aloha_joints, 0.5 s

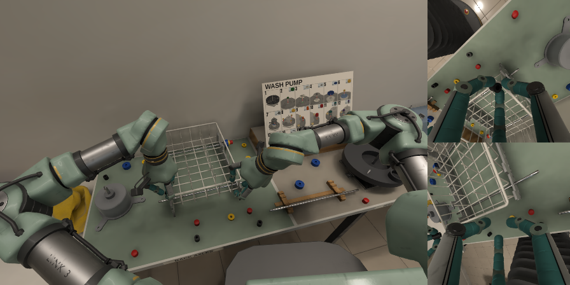R joints 99 14 -89 120 -126 86 40, 409 85 1029, 24 36 -90, -65 -63 -42, 33, tips 0 -25 147, 21 12 147, -21 12 147. L joints 107 62 -94 121 -118 120 110, 393 313 1039, -3 2 -100, -3 100 2, 14, tips 0 14 145, 15 -7 146, -14 -6 145. Torso joints 365. Base. Camera 42 176 1571, 72 -3 -69, -6 -100 -2
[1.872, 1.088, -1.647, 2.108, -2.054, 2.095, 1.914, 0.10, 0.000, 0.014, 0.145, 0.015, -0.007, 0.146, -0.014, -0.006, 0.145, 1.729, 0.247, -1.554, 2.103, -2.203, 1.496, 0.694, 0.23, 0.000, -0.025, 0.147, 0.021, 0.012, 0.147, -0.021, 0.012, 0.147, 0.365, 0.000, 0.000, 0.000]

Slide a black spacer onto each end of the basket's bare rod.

[1.551, 1.477, -1.550, 1.987, -1.735, 1.369, 1.707, 0.00, 0.000, 0.014, 0.145, 0.010, -0.005, 0.144, -0.009, -0.005, 0.144, 1.386, 0.255, -1.634, 2.221, -2.483, 1.006, 0.418, 0.23, 0.000, -0.025, 0.147, 0.022, 0.012, 0.147, -0.021, 0.013, 0.147, 0.365, 0.000, 0.000, 0.000]
